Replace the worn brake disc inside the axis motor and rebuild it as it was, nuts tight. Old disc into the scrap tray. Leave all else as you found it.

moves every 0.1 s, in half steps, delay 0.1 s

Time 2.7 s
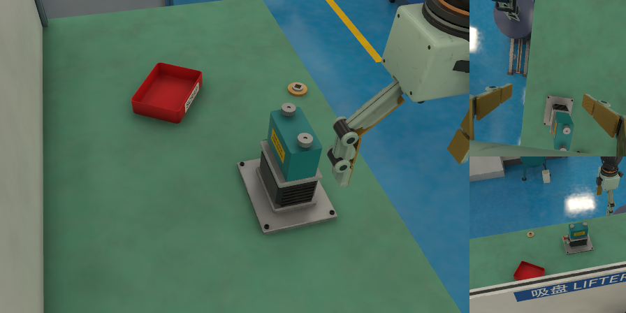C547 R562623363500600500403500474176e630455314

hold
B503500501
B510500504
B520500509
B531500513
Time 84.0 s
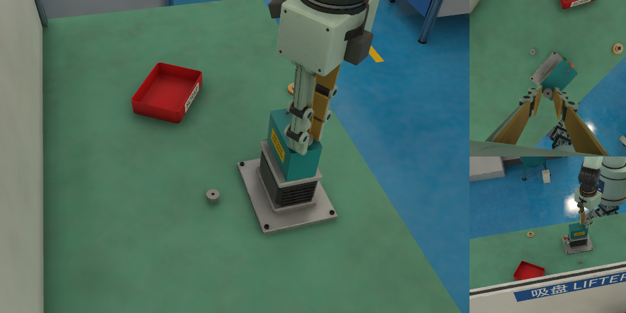C547 R533632390500600500570500571032e597451368

R500500500500582500500
R500500500500582500500
R498500501500580500500
R500500500500580500500
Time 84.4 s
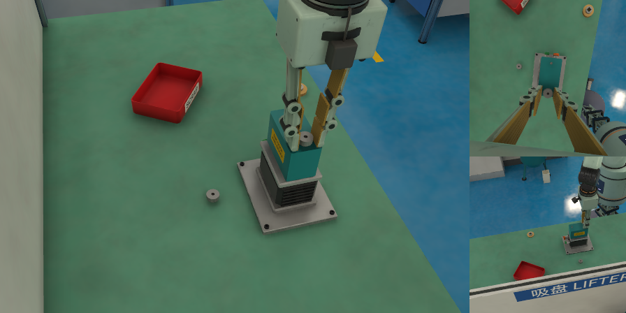C547 R533633390500600500599500517032e597451368

R500500500500580500500
R500500500500580500500
R500500500500580500500
R500500500500580500500
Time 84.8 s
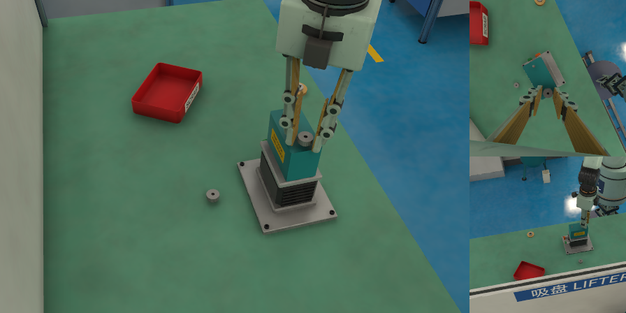C547 R533632390500600500590500457032e597451368

R500500500500580500500
R500500500500580500500
R500500500500580500500
R500500500500580500500
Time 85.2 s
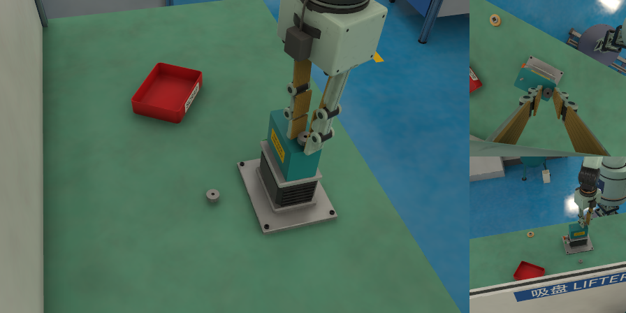C547 R533632390500600500550500413032e597451368

R500500500500580500500
R499500498500580500500
R499500498500580500500
R500500500500580500500
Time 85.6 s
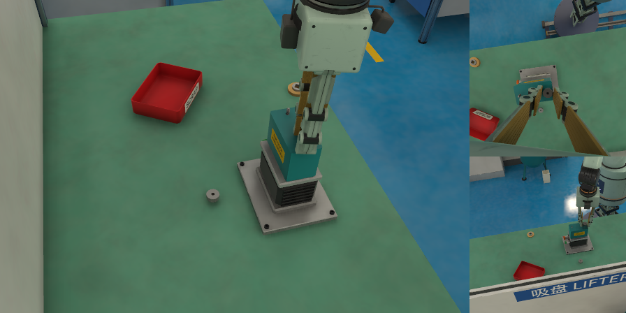C547 R533633390500600500491500400032e597451368

R501500502500580500500
R500500500500580500500
R500500500500580500500
R500500500500580500500
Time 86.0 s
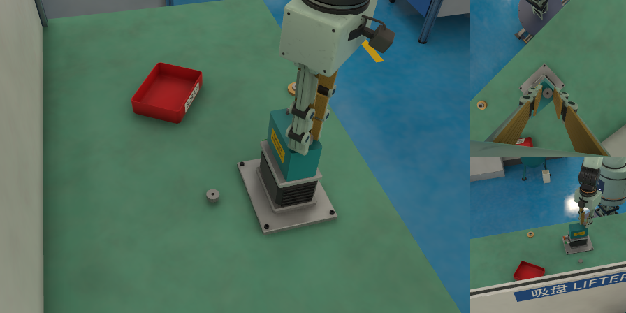C547 R533633390500600500436500423032e597451368

R500500500500580500500
R500500500500580500500
R500500500500580500500
R500500500500580500500
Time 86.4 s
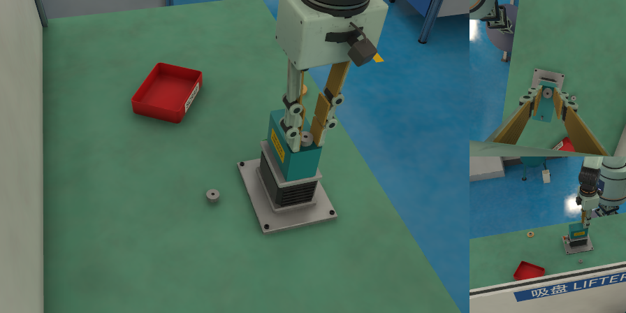C547 R533633390500600500403500474032e597451368

R500500500500580500500
R500500500500580500500
R500500500500580500500
R500500500500580500500
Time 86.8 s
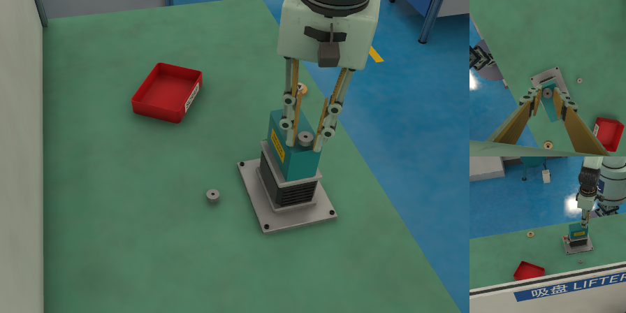C547 R533633390500600500406500534032e597451368

R500500500500580500500
R500500500500580500500
R500500500500558500500
R500500500500526500500
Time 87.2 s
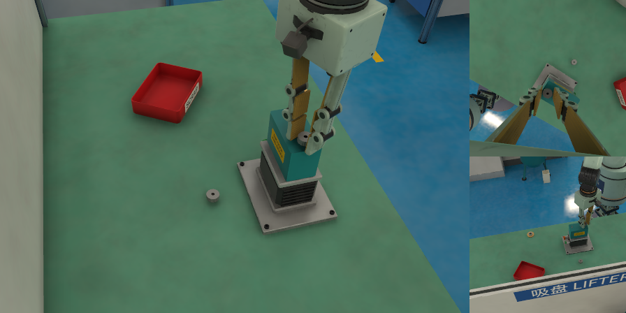C547 R533632390500600500441500581032e597451368

hold
hold
R500500500500498500487
hold
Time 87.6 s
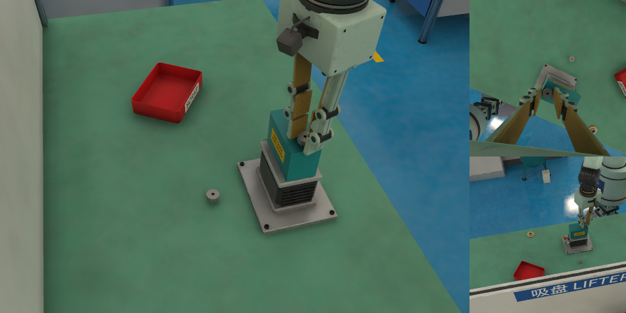C547 R533632390500600500446500584032e597451368

hold
hold
hold
hold
R500500500500492500493
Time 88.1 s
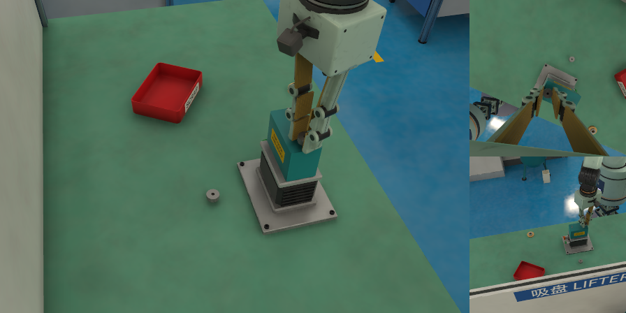C547 R533632390500600500446500584024e597451368

R500500500500464500504
R500500500500434500500
R500500500500422500500
R500500500500420500500
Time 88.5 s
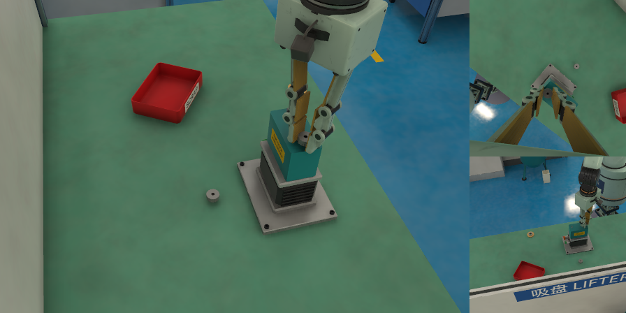C547 R533632390500600500421500561024e597451368

R500500500500420500500
R500500500500420500500
R498500501500420500500
R498500501500420500500
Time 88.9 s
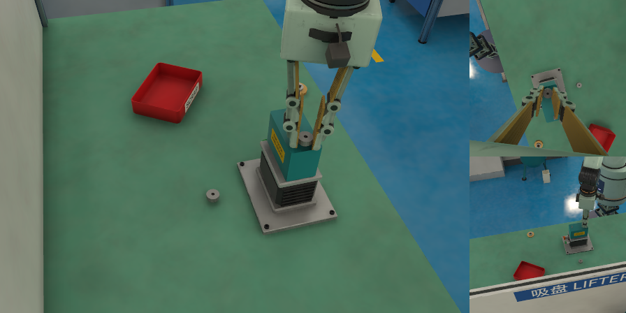C547 R533632390500600500400500505024e597451368

R498500501500420500500
R498500501500418500500
R498500501500418500500
R498500501500420500500
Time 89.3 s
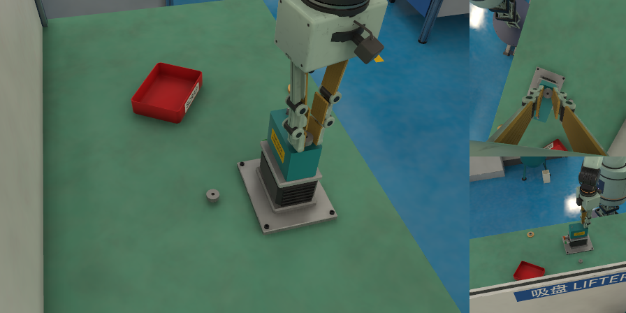C547 R533632390500600500416500446024e597451368

R498500501500420500500
R497500500500420500500
R497500500500420500500
R497500500500420500500
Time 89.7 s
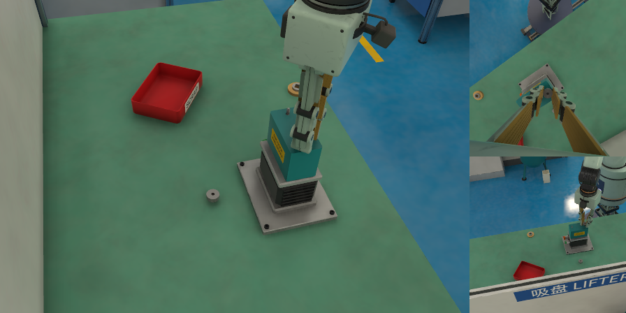C547 R533632390500600500461500408024e597451368

R498500501500420500500
R498500501500420500500
R497500500500420500500
R497500500500420500500
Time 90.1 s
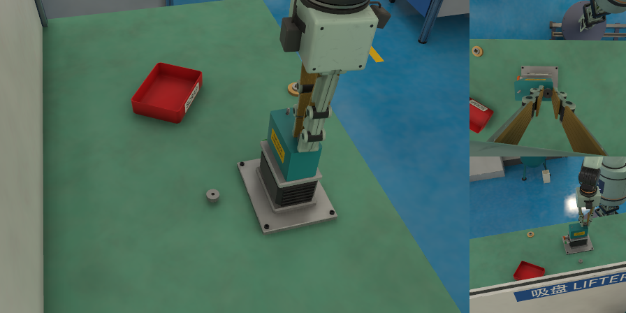C547 R533632390500600500521500402024e597451368

R497500500500420500500
R497500500500420500500
R497500500500420500500
R497500500498420501500
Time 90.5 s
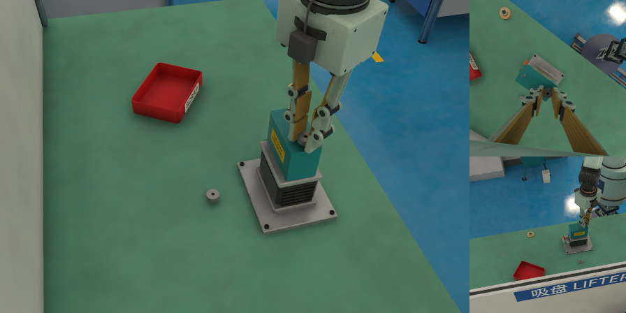C547 R533632390500600501573500432024e597451368

R499500498500420500500
R499500498500420500500
R499500498500420500500
R499500498497420500500
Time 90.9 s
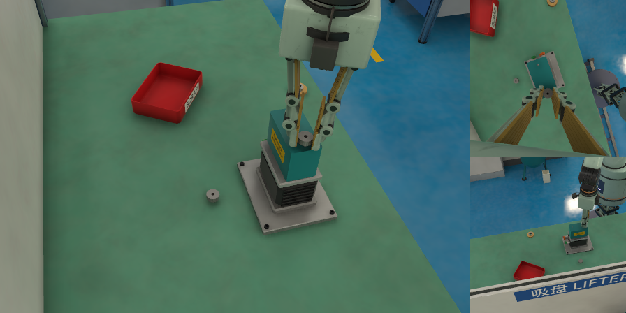C547 R533632390500600501599500486024e597451367

R499500498500420500500
R500500500500420500500
R500500500500418500500
R500498500500418500500
